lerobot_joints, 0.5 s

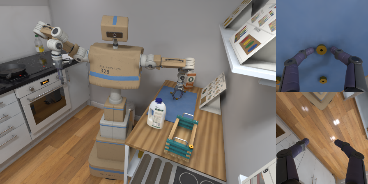R joints 150 45 -118 124 -84 42 123, 294 -311 332, 1 0 -100, 80 61 0, 62, tips 0 -40 146, 0 39 147. L joints -19 95 -128 100 58 -1 -165, -160 582 26, 0 0 -100, 37 -93 0, 39, tips 0 28 146, 0 -28 147. Torso joints 538. Base. Camera 1217 272 837, -87 -5 -50, -10 99 7
{"right_j1.pos": 150.3, "right_j2.pos": 45.3, "right_j3.pos": -117.7, "right_j4.pos": 123.7, "right_j5.pos": -83.7, "right_j6.pos": 42.0, "right_j7.pos": 123.2, "right_grip.pos": 49, "right_thumb_x.pos": 0.0, "right_thumb_y.pos": -39.6, "right_thumb_z.pos": 146.3, "right_index_x.pos": 0.0, "right_index_y.pos": 39.0, "right_index_z.pos": 146.8, "left_j1.pos": -19.1, "left_j2.pos": 94.9, "left_j3.pos": -127.9, "left_j4.pos": 99.7, "left_j5.pos": 57.7, "left_j6.pos": -0.9, "left_j7.pos": -164.6, "left_grip.pos": 31, "left_thumb_x.pos": 0.0, "left_thumb_y.pos": 27.9, "left_thumb_z.pos": 146.3, "left_index_x.pos": 0.0, "left_index_y.pos": -27.6, "left_index_z.pos": 146.6, "t1.pos": 537.7, "forward.pos": 0.0, "left.pos": 0.0, "turn_left.pos": 0.0}

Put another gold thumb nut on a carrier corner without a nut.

{"right_j1.pos": 150.3, "right_j2.pos": 45.3, "right_j3.pos": -117.7, "right_j4.pos": 123.7, "right_j5.pos": -83.7, "right_j6.pos": 42.0, "right_j7.pos": 123.2, "right_grip.pos": 49, "right_thumb_x.pos": 0.0, "right_thumb_y.pos": -39.5, "right_thumb_z.pos": 146.3, "right_index_x.pos": 0.0, "right_index_y.pos": 38.7, "right_index_z.pos": 146.7, "left_j1.pos": -19.1, "left_j2.pos": 94.9, "left_j3.pos": -127.9, "left_j4.pos": 99.7, "left_j5.pos": 57.7, "left_j6.pos": -0.9, "left_j7.pos": -164.6, "left_grip.pos": 18, "left_thumb_x.pos": 0.0, "left_thumb_y.pos": 17.7, "left_thumb_z.pos": 146.3, "left_index_x.pos": 0.0, "left_index_y.pos": -19.6, "left_index_z.pos": 146.6, "t1.pos": 537.7, "forward.pos": 0.0, "left.pos": 0.0, "turn_left.pos": 0.0}
